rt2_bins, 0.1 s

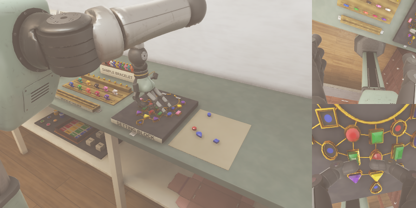R 479 -231 41, -4 -16 -99, -23 -96 16, 15, tips 0 -17 129, 23 102 129, 0 16 130, -23 102 129. L 542 142 495, 0 0 -100, 0 -100 0, 126, tips 0 76 145, 23 -74 147, 0 -74 147, -23 -74 147. Base. Camera -313 -558 589, 80 29 -53, 33 -94 -1

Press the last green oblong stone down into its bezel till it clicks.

0 128 129 124 128 128 128 224 128 128 128 128 128 128 128 128 128 128 128 128 128 128 128 128 128 128 0 128 128 128 128 128 128 128 128 128 128 128 128 128 128 128
